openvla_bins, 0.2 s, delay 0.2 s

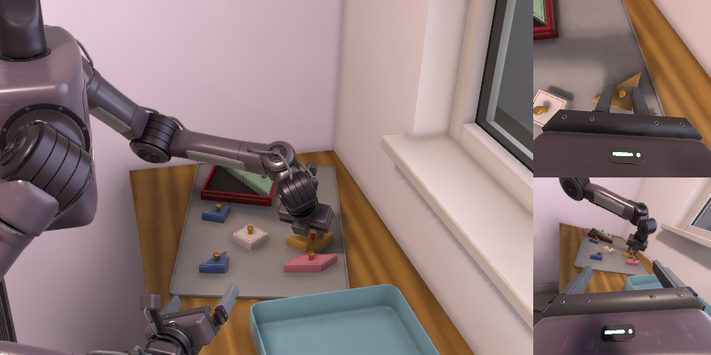R -111 211 1258, 30 -41 86, 87 -25 -42, 110. L 105 123 1635, 21 46 86, 92 21 -34, 33. Base. Camera 959, 1 -87 -49

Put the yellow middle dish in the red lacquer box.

128 128 128 128 128 128 255 128 128 128 128 128 128 4 128 128 128
